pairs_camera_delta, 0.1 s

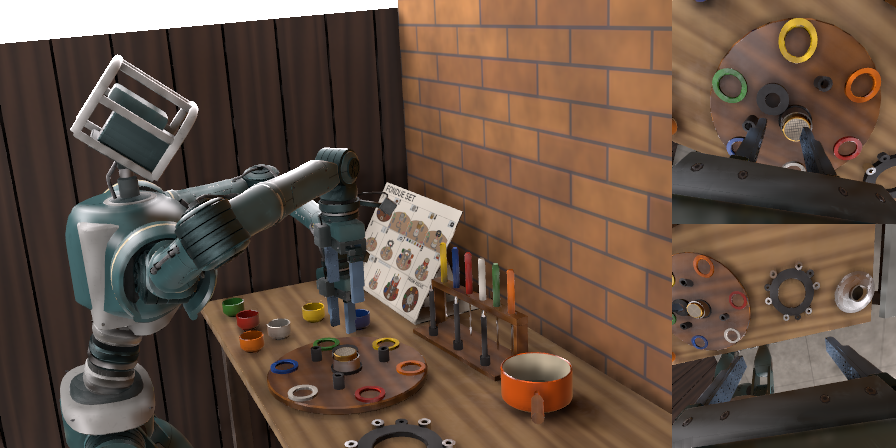R 16 105 1434, 7 96 26, 34 22 -91, 110. L 15 218 1811, 8 96 27, 58 17 -79, 47. Base. Camera 803, -8 -96 -27

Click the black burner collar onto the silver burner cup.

R: position x=+0 y=+0 z=+0 | L: position x=+0 y=+0 z=+11 rotation rx=-0.7 ry=-8.7 rz=-2.4 grip=+29
